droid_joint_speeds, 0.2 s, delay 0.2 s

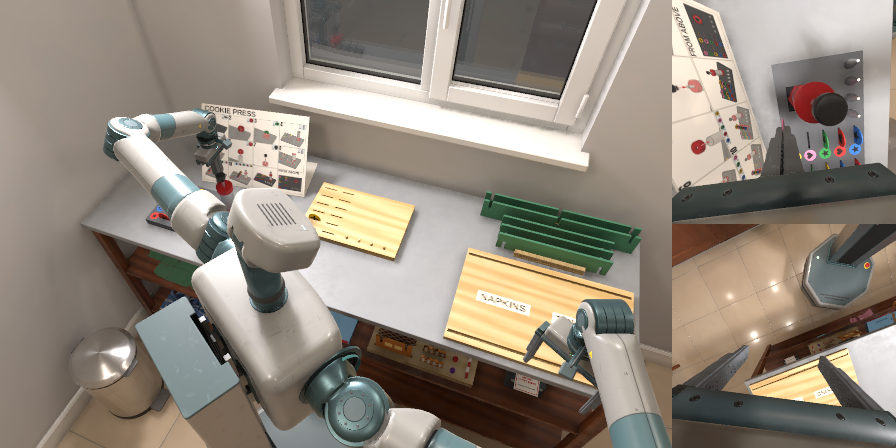R joints 106 71 -92 122 -79 98 -129, 469 -392 334, 0 0 -100, 0 100 0, 128. L joints 53 103 -86 81 -75 61 -85, 278 822 118, 0 0 -100, -86 -52 0, 1. Torso joints 722. Base. Camera -101 -451 1330, 36 53 -77, 80 -60 -4

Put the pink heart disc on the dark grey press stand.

[0.00, -0.01, 0.00, -0.01, 0.00, 0.00, 0.00, 0.00, 0.03, -0.02, -0.40, -0.12, 0.22, -0.32, -0.27, 1.00, 0.000, 0.000, 0.000, 0.00]
